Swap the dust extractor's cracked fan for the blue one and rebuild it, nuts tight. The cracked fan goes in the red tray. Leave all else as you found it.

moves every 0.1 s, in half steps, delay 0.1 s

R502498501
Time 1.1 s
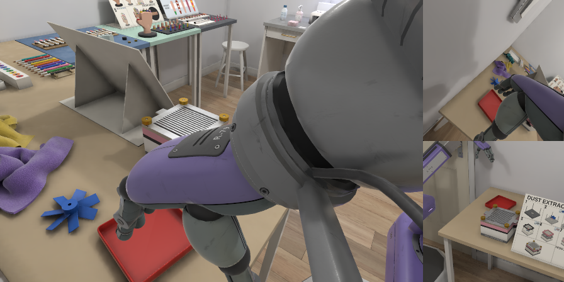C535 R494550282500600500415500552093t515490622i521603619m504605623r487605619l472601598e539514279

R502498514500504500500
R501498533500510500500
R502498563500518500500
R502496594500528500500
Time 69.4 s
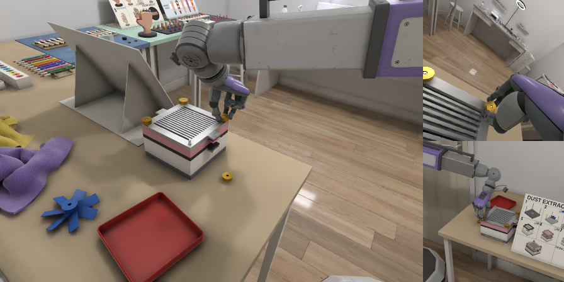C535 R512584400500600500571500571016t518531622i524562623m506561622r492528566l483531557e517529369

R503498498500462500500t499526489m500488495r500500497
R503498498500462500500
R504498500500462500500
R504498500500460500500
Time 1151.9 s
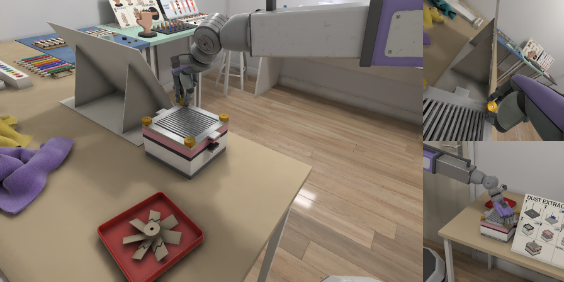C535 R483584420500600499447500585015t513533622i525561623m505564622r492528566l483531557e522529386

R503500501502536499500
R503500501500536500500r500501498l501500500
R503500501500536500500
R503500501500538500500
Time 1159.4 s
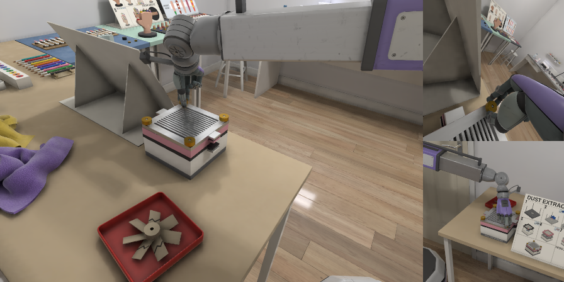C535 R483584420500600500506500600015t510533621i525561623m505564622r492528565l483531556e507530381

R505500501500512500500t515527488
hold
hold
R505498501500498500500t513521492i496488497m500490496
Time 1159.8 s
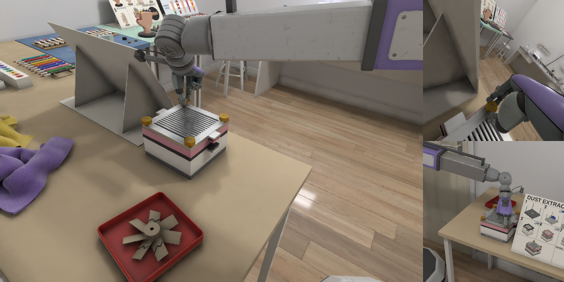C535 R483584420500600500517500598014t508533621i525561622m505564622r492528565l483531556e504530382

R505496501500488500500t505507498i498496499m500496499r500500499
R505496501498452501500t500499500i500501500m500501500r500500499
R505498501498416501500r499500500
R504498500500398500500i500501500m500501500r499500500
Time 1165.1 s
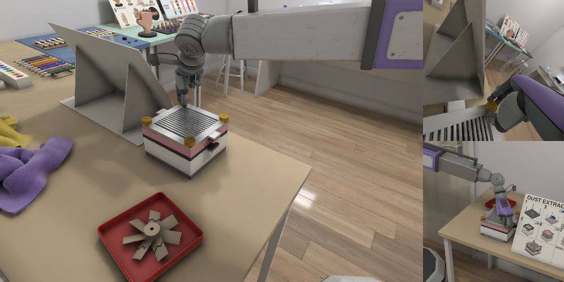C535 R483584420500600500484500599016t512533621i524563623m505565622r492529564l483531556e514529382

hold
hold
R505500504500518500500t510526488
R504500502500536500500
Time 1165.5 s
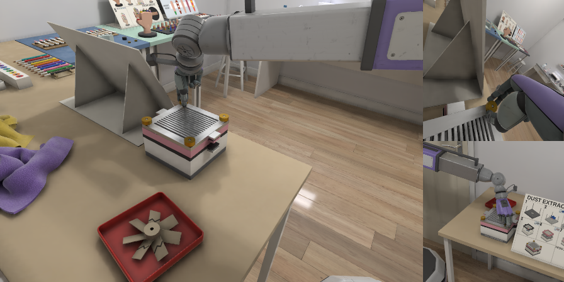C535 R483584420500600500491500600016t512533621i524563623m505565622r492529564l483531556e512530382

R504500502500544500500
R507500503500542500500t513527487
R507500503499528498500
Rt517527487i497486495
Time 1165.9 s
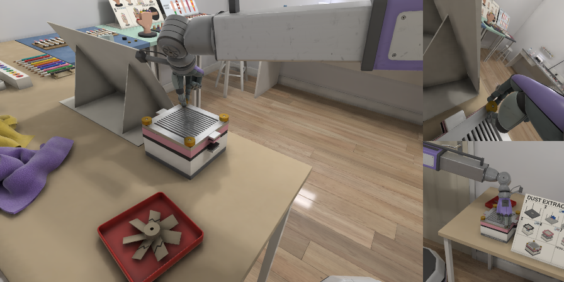C535 R483584420500600500515500599016t509534621i524563623m505565622r492529564l483531556e506530381

hold
Rt517527487m500489496
Rt513521491i498488497m500492497r500500499
R504498502501498502500t505507498i499496499m500497499
R501496502501488502500t499500500i499500500m500501500r499500500l499500500
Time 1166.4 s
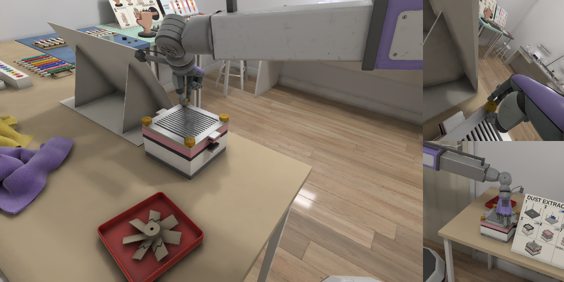C535 R483584420501600500517500599016t510533621i524564623m506564622r492529564l483531556e504530382

R501498502500454500500t500499500i500501500r499500500l499500500
R503498501500416500500m500501500r500500499l501500500
R504498500498396501500t500500499i500501500m500501500r501500500l501500500
R503498501499392503500t499498500i500503500m500503500
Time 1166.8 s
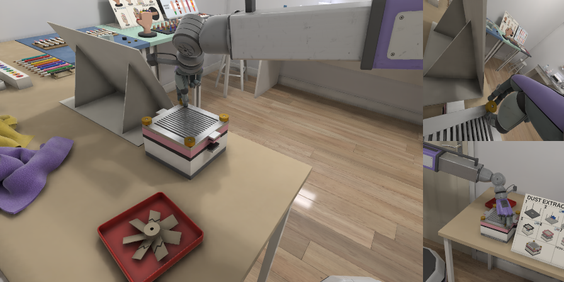C535 R483584420501600500474501597020t511531622i524566623m506566622r492529564l483531556e513529382

R503500501499394503500t500493500i500506500m500506500r500500503l500500502
R504500502499400503500t502492500m500507500r499500503l500500508
R502500503500436504500t503492500i500503500m501504500r499501509l500499509
R502498503500474504500t503493501i500499500m501500500l500501509
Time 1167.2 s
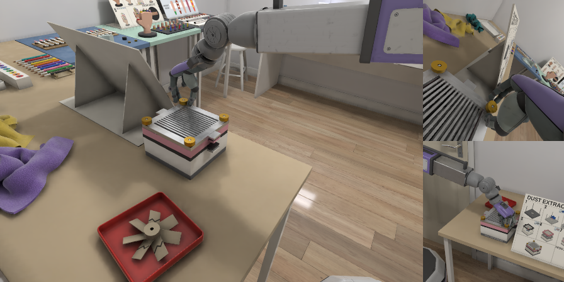C535 R483584420501600500416501555032t513526621i524571623m506573622r492529568l483531560e527529393

Rt503496501m501498500l500501504
R502500499i500499500m500498500r500501503l500501502
Rm500500501r499501504l500501505
Rt500504500i500497500m500497500
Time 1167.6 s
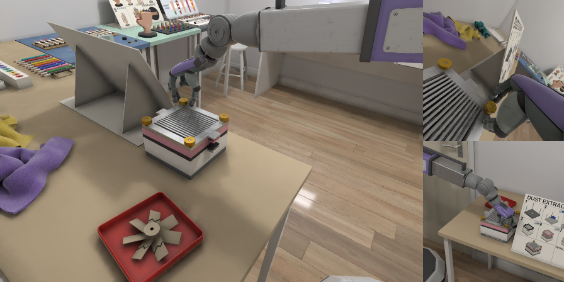C535 R483584421500600500414500550034t515522622i524570623m506571622r492530575l482531566e529529396

Ri500496500m500496500l500501504
Rt500504500m500495500
Rt500504500i500496500m500495500
Rt500504500i500496500m500495500
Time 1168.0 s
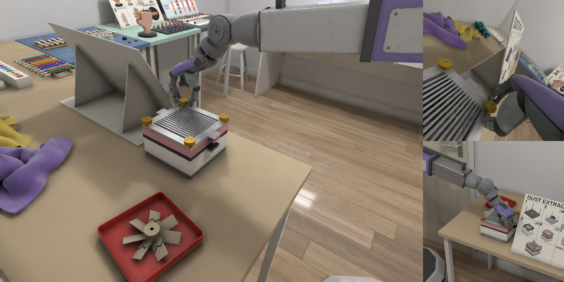C535 R483584421500600500414500550028t515524622i524567623m506567623r491531579l482532570e529529396

Rt500504500i500496500m500499500
Rt500505500
Rt500505500i500501500m500501500
Rt500505500
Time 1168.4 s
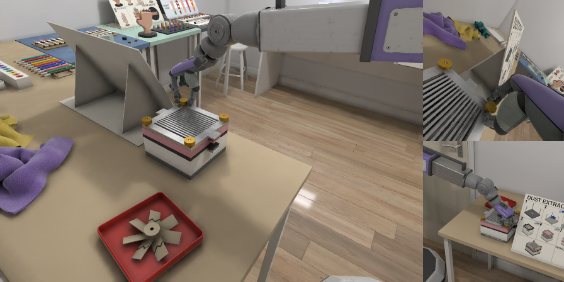C535 R483584421500600500414500550023t515527622i524564623m506566623r491531579l482532570e529529396

Rt500505500
Rt500505500
Rt500505500
Rt501504499i499496499m500497499
Rt502515495i499490498m499491497r500499497l501500498
Rt503525489i498485496m499486494r501499496l501499496
Rt503528487i498484496m499485494l502499496
Rr500499496l502499496
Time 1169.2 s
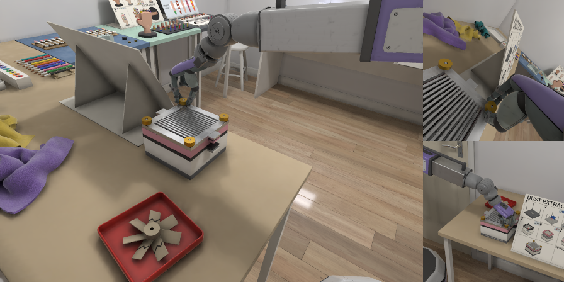C535 R483584421500600500414500550017t515532622i524563623m506565623r491531577l482532568e529529396

R500500500500502500500r500499496l501500496
R500500500500518500500r500499496l501499496
R500500500500536500500r500499496l501499496
R503500501500546500500r500499496l501500496
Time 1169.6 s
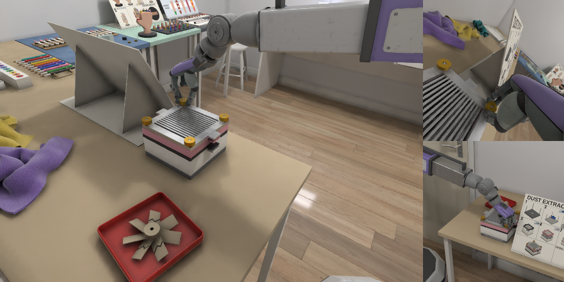C535 R483584420500600500416500555016t514532622i525561623m506564622r492529573l484531563e529529394

R503500501503546501500
R501500502503530501500t508527488r500499496
Rt511527488m500486494r500499496l500500498
hold
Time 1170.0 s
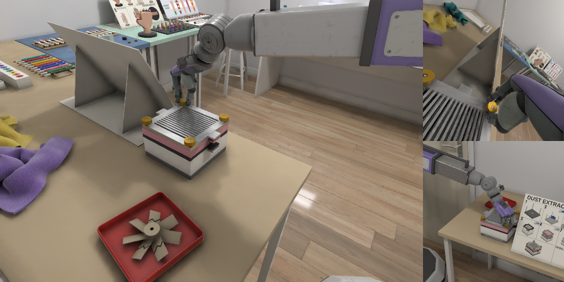C535 R483584420500600500435500576015t508533621i525560622m506564623r492528569l484531559e525529388

Rt513528488r500500497
R504500502500502500500
R504500502500514500500t514528487r500501497l500501500
R504500502500526500500
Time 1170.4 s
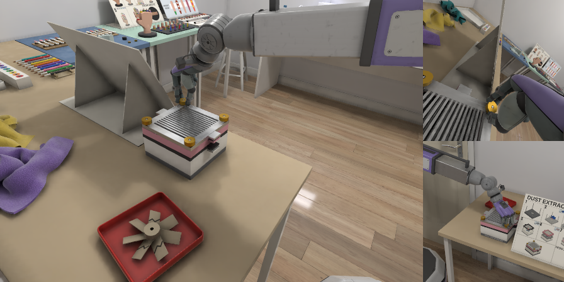C535 R483584420500600500439500579015t509533621i525559622m507565623r492528566l484531556e524529388

R504500502500532500500
R504500502500532500500t516528486i496488496r500501498
R505500504500522500500
hold
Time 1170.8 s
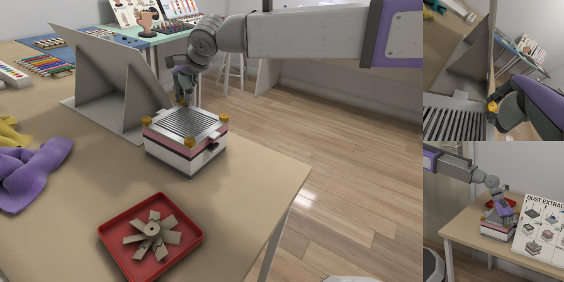C535 R483584420500600500455500589015t509533621i525560622m507565623r492529564l483531556e521529385

R505500504500504500500
R504500502t517528486i496485495m498485493
hold
R504500502500504500500
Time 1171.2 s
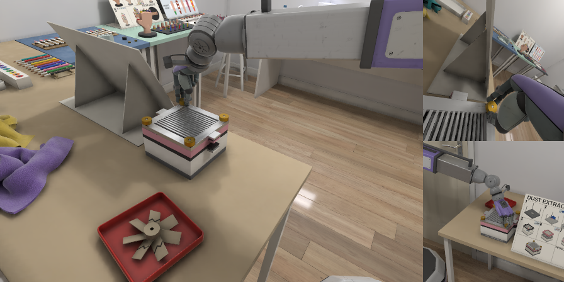C535 R483584420499600500456500590015t510533621i525561623m506564622r492529564l483531556e520529385

R504500502499518498500t518529486m500486494
R504500502499534498500
R500500500500542500500i495482495m500487495
R500500500500542500500
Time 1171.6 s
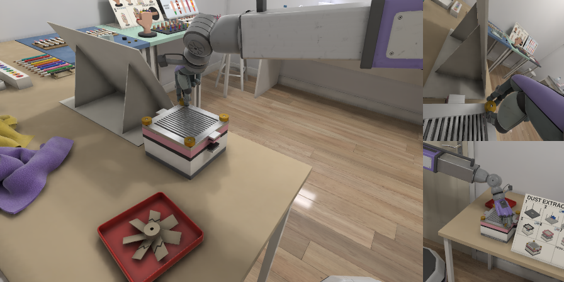C535 R484584421500600500474500597015t511533621i525563623m506562622r492529564l483531556e516529383

R497500499500528500500
Rm500491496
R499500498500504500500
hold
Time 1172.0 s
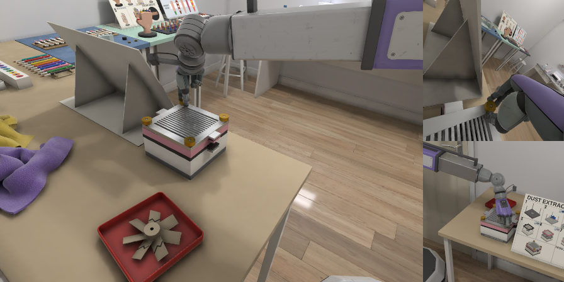C535 R484584421500600500486500599015t511533621i524563623m506561622r492529564l483531556e513530382

hold
R497500499500516500500
R497500499500528500500
R499500498500534500500
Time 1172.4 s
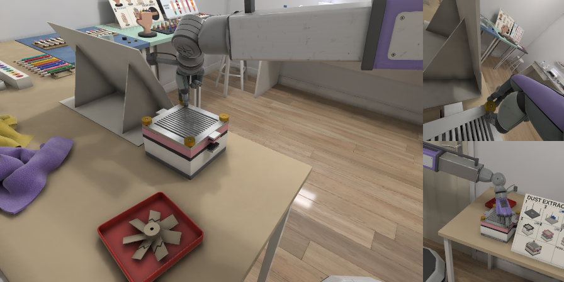C535 R484584421500600500493500600015t510533621i524563623m506562622r492529564l483531556e512530382

R499500498500532500500
R497500499499522498500
hold
hold
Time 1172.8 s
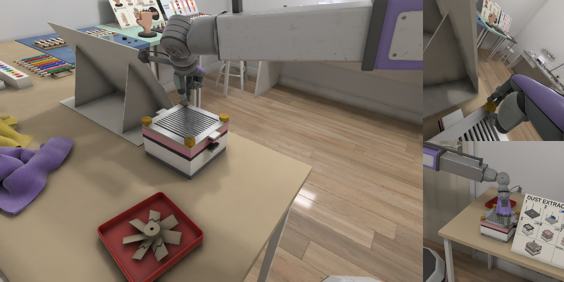C535 R484584421500600500510500599014t509533621i524562623m506562622r492529564l483531556e507530382

R500498500498498501500t515522491i497486496m500493497
R500496500498488501500t506508498i499495499m500498499r500500499
R499498498500454500500t500499500i500501500m500501500r500499500l501500500
R499498498500420500500r499500500l500500499
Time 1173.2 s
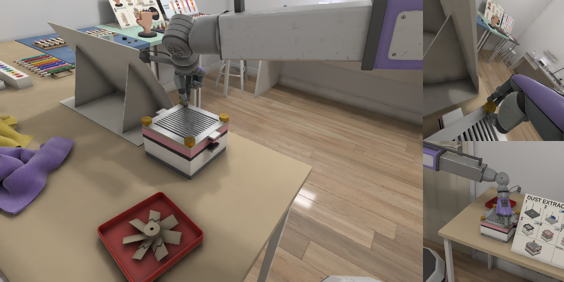C535 R483584421500600500502500600016t509532621i524563623m506562622r492529564l483531556e508530382

R501498497498404501500i500501500m500501500r500500499l499500500
R502500499498400501500t500499500i500501500r500501500l500500501
R503500501499400503500t499497500i500502500m500502500l500500501
R503500501499406503500t501492500i499507500m501506500r500500503l501499504
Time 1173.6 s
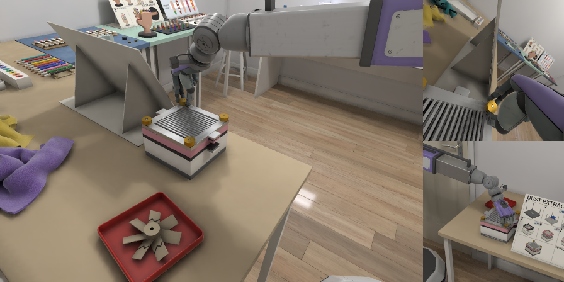C535 R483584420501600500437501577020t510531621i524565623m505565622r492529565l483531556e522529387

R501500502499440503500t503492501i500506500m501508500r499501505l500500508
Rt504492501i500503500r499501506l499500506
R503500501499496503500t505495501m500502501r499501506l499501509
Rt505496501m500499501r500502504l500501505
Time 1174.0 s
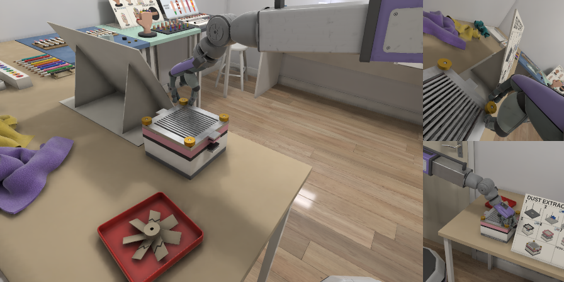C535 R483584421500600500414500551034t513523622i524571623m506573623r491530572l482531563e529529395

Rm500497500r500501503l500501504
Rt502500501i500496500m500498500r500501504l500501505
Rt500504500i500492499m500496499
Rt499505500i500492499m500495500
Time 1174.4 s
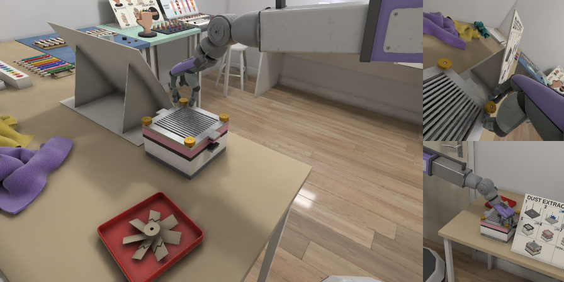C535 R483584421500600500414500551032t516523622i524569623m506571623r491532577l482532568e529529395

Rt499505500i500493499m500495500
Rt500505500i500501500m500496500
Rt500505500m500495500
Rt500506500m500495500
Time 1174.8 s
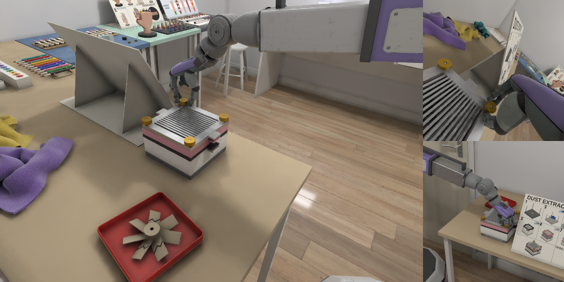C535 R483584421500600500414500551024t515526622i524564623m506565623r491532578l482532570e529529395

Rt500506500m501500500
Rt500506499i500501500m500501499
Rt500507498i499498500m500495498r500499499
Rt502517494i498492499m499488496r500499496l501500497
Rt503526489i498487497m499483494l501499496
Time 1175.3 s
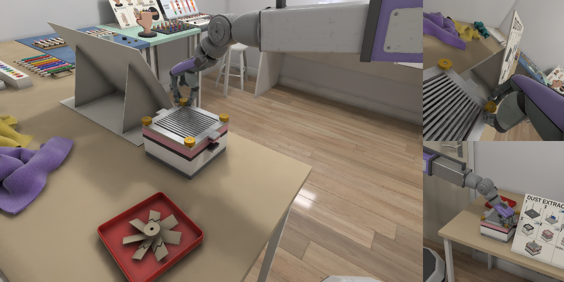C535 R483584421500600500414500551020t515530622i524565623m506564623r491531578l482532570e529529395

Rt503528487i498487496m499484493r500499496l502499496
Rt503529487i498487496m499483493r500499496l502500496
R502502499500504500500r500499496l502500496
R502502499500520500500r500499496l501499496
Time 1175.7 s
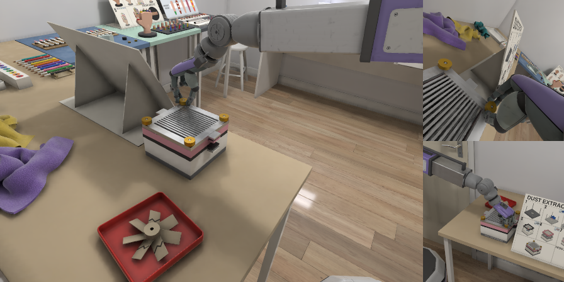C535 R483584421500600500414500551017t516531622i523563623m506563623r492530573l483531564e529529395

R503502501500536500500r500499496l500499496
R503502501500546500500
R503502501500546500500m500482492r500499496l500500497
R504500502500530500500t506527488i499489497r500499496
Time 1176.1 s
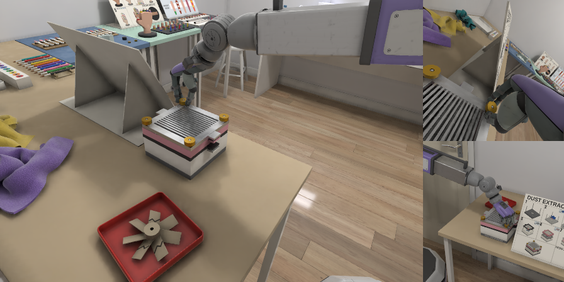C535 R483584420499600500430499571016t512532621i523562622m506564624r492529570l483530560e527529391

R504500502
Rt509528488m497480491r500500496l500501499
hold
R504502502499504498500
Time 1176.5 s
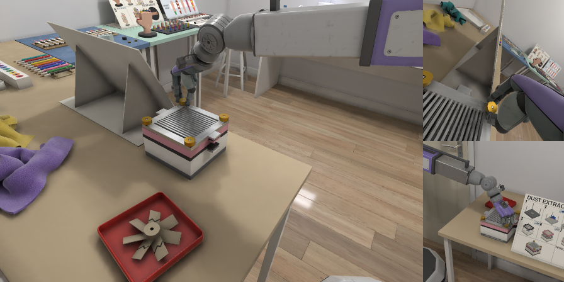C535 R483584420499600500436499577016t511531622i524560622m507564624r492528566l483531557e525529388

R504502502499516498500t511528487i498491497r500500497l501500500
R504500502500528500500
R503500501500532500500
R503500501500532500500
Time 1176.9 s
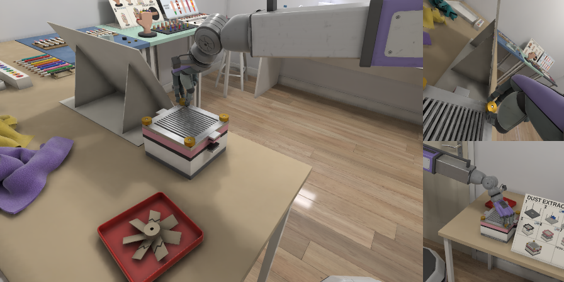C535 R483584420500600500446500584015t511532621i525561622m505563624r492528564l483531556e523529387

R504500502500522500500
Rt512527488i497489497
hold
Rt514527488
R503500501500504500500
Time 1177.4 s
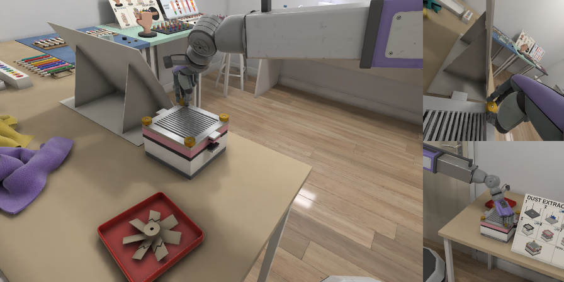C535 R483584420500600500456500590014t510533621i525561622m505563624r492528564l483531556e520529385

R503500501500516500500
R504500502499528498500
R504500502499534498500
R504500502500532500500t515527487i496489496
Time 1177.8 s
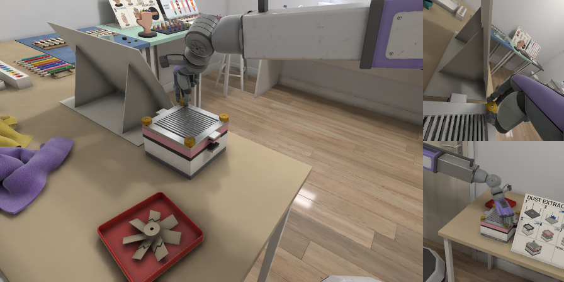C535 R483584420500600500468500595014t511532621i525560622m505563624r492528564l483531556e517529383

R505500501500522500500
R505500501
hold
Rt517528487m500480490
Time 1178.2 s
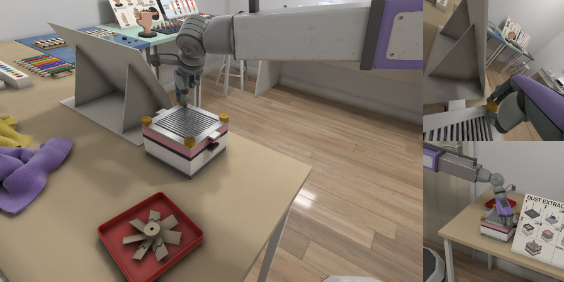C535 R483584420500600500479500598015t511532621i525560622m505564624r492528564l483531556e515530382

Rt513521492i497492498m500484493r500500499
R507498503500500500500t505507498i499497499m501495498
R507496503500496500500t500499500i500501500m501501500r499500500l500500499
R507496503500494500500m501501500r499500500l500500499
R505496501500496500500t501499500m500501500r500500499l500500501
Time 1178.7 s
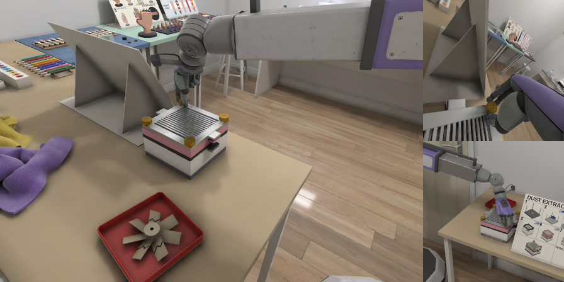C535 R483584420500600500476500597018t510531621i525561622m504565624r492528564l483531556e515529383

R505496501500496500500i499500500m500501500r501500500l500500501
R503494501t500498500i500501500m500503500
R504484500500498500500t501493500i499507500m500506500r500500503l500500502
R504472495500498500500t503489500i500514500m501508499r499499505l500500508
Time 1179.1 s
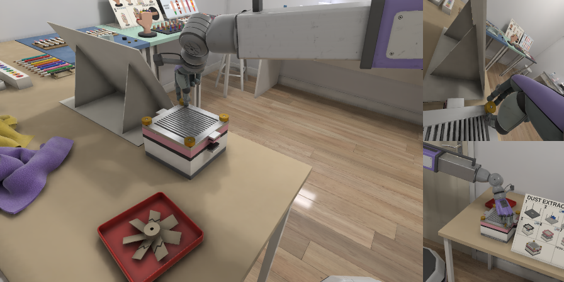C535 R483583421500600500474500596022t511528622i525564622m505567624r493528564l483531556e516529383

R511450484500494500500t504489500i499516500m501510499r499502509l500500506
R518432468500488500500t503494500i499510500m501507499r499501506l500501509
R529420447498482501500i499503500r500501504l500501505
R540414431498476501500i499499500m501501500r500501503
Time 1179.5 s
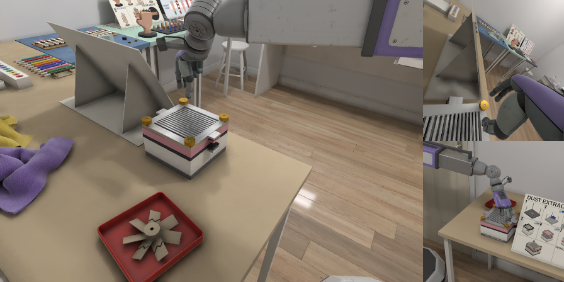C535 R486572416500600501467499595046t514518622i524579623m506577623r492529573l483531565e519521380

R545414423500474500500i500498500r500501503l500501502
R545412421499472498500l500501502
R545418423499474498500r500501502l500501502
R542424430498476501500l500500504
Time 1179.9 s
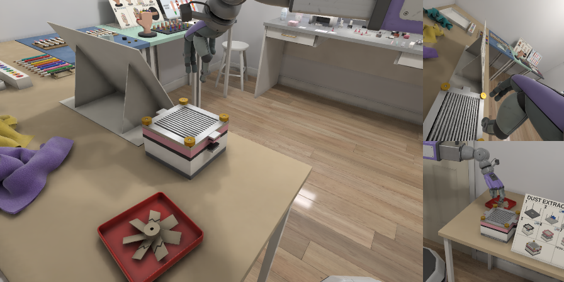C535 R494554400500600501450499587045t515518622i524578623m506578623r492530576l482532567e533506368

R532440445498480501500l500500502
R520462464499486498500l500500502
R509482485
hold
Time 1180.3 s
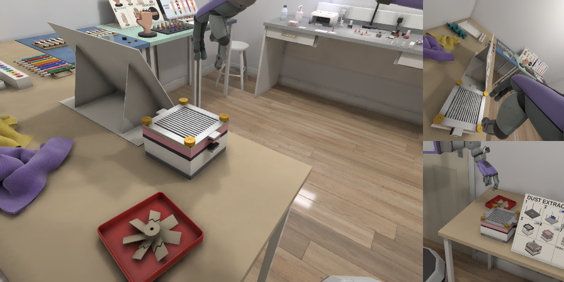C535 R500543389500600501440499580045t515518622i524578623m506578623r492531578l482532570e543496359

R501498502498500501500
hold
hold
hold
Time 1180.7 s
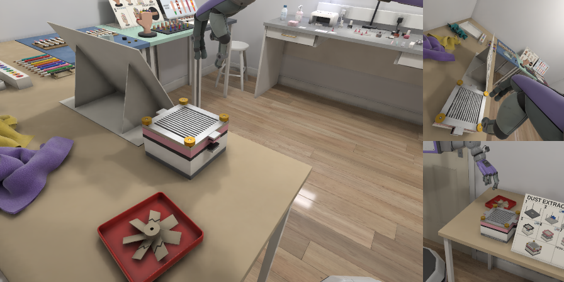C535 R500543389500600500440500580045t515518622i524578623m506578623r492531578l482532570e543495359

hold
hold
hold
hold
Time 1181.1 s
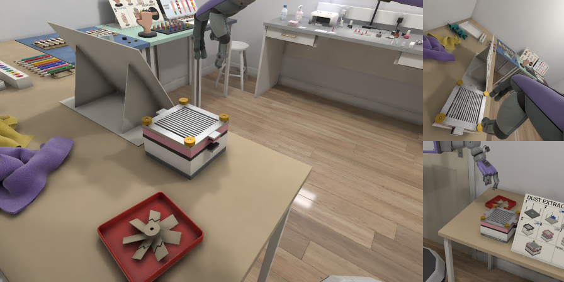C535 R500543389500600500440500580045t515518622i524578623m506578623r492531578l482532570e543495359

hold
hold
hold
hold
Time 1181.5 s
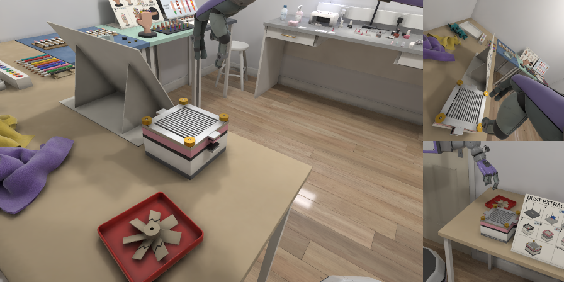C535 R500543389500600500440500580045t515518622i524578623m506578623r492531578l482532570e543495359

done
